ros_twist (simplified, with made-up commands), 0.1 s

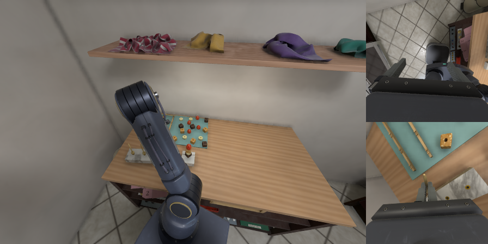R 398 -478 923, 28 -27 -92, -91 22 -34, 5. L 371 246 1284, 0 0 -100, 0 -100 0, 110. Base. Head -64 43. Camera 8 -75 1575, 32 -65 -69, -90 -44 0

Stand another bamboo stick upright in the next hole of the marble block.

right_twist: {linear: {x: -0.008, y: 0.031, z: 0.015}, angular: {x: -0.50, y: 0.26, z: 0.42}}
right_gripper: {position: 0.000}
left_twist: {linear: {x: 0.000, y: 0.000, z: 0.000}, angular: {x: 0.00, y: 0.00, z: 0.00}}
left_gripper: {position: 0.110}
cmd_vel: {linear: {x: 0.000, y: 0.000}, angular: {z: 0.00}}
head: {pan: 0.00, tilt: 0.00}
